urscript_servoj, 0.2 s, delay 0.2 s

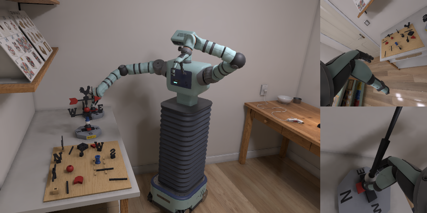R joints 54 73 -75 68 95 -111 -148, 425 -627 94, 24 -42 -87, -88 -48 0, 29, tips 14 16 104, 18 58 106, 4 58 105. L joints 117 81 -68 116 130 -109 98, 421 199 502, 0 0 -100, -100 0 0, 81, tips 13 10 103, 18 -89 104, 3 -90 105. Torso joints 298. Base. Camera 1588 1003 807, -74 -58 -34, -63 77 4
servoj([0.9429, 1.2688, -1.3114, 1.1922, 1.6517, -1.9407, -2.5792]) # right
rq_move(163) # right
set_thumb([0.014, 0.016, 0.104]) # right
set_index([0.018, 0.058, 0.106]) # right
set_middle([0.004, 0.058, 0.105]) # right
servoj([2.0375, 1.4109, -1.1946, 2.0242, 2.2748, -1.9040, 1.7122]) # left
rq_move(0) # left
set_thumb([0.013, 0.010, 0.103]) # left
set_index([0.018, -0.089, 0.104]) # left
set_middle([0.003, -0.090, 0.105]) # left
set_torso([0.298])
set_base([0.000, 0.000, 0.0000])

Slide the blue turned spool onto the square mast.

servoj([0.9416, 1.2715, -1.3115, 1.1969, 1.6522, -1.9409, -2.5769]) # right
rq_move(105) # right
set_thumb([0.012, 0.009, 0.104]) # right
set_index([0.018, 0.069, 0.106]) # right
set_middle([0.004, 0.069, 0.105]) # right
